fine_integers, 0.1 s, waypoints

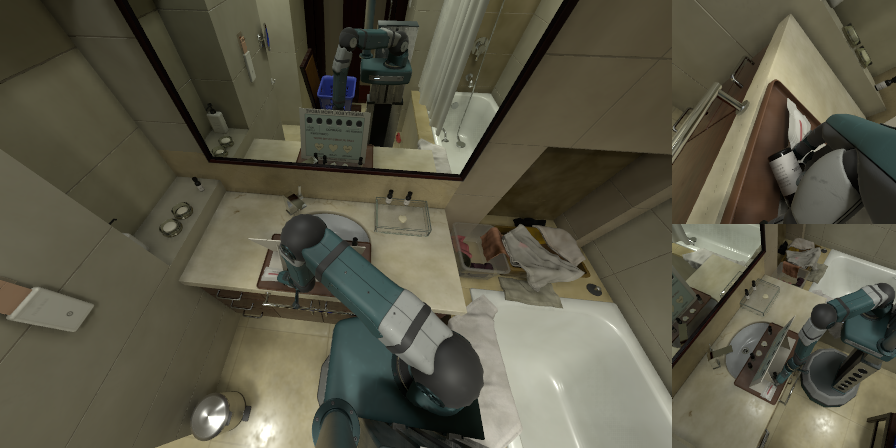R 336 426 800, 20 -8 -98, 29 96 -1, 46, tips 15 6 125, 13 91 124, 6 43 74. Base. Head 8 55. Camera 11 182 1755, 57 8 -82, 14 -99 0
33623,42641,79999,4342,28975,-661,4581,1518,644,12474,1306,9112,12433,627,4339,7422,0,0,0,1403,9587

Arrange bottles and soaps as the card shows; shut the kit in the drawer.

33364,42003,79099,4227,29073,-987,4364,1513,657,12476,1610,8549,12545,645,4338,7366,-3,0,-8,1400,9570
